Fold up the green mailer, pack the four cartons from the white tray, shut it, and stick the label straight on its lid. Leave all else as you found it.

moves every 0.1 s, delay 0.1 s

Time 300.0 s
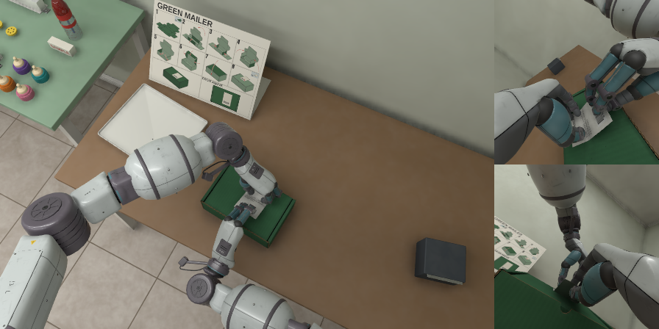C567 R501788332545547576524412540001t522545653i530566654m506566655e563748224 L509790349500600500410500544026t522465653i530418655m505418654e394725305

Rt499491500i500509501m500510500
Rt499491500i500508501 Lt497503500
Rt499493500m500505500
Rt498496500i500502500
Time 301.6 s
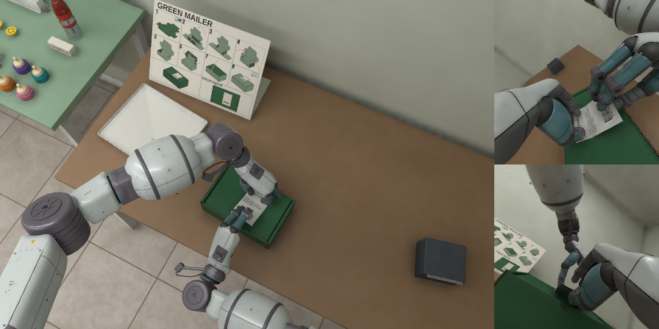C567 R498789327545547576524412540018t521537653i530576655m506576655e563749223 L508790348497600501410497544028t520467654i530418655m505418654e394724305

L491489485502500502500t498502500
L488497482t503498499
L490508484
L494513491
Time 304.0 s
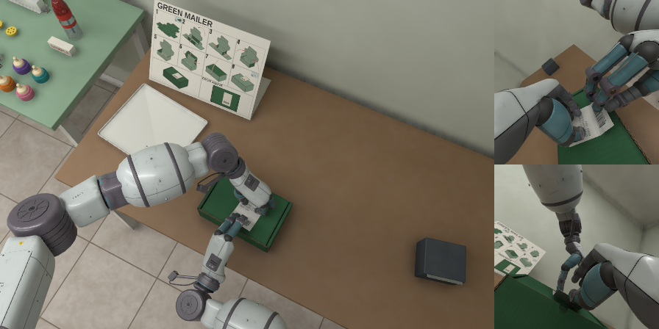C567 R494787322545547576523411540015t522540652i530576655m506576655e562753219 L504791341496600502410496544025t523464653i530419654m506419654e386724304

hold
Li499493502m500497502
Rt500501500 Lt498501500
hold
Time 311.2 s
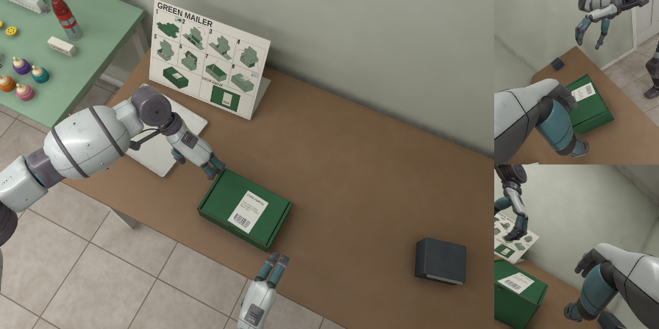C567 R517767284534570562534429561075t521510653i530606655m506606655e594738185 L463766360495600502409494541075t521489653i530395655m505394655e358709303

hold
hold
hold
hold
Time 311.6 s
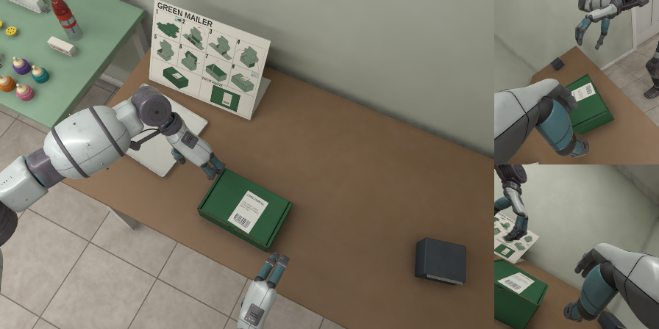C567 R517767284534570562534429561075t521510653i530606655m506606655e594738185 L464766360495600502409494541075t521489653i530395655m505394655e358709303

hold
hold
hold
hold
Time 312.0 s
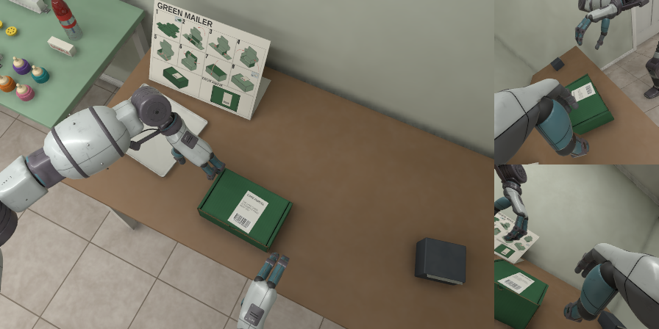C567 R517767284534570562534429561075t521510653i530606655m506606655e594738185 L464766360495600502409494541075t521489653i530395655m505394655e358709303

done
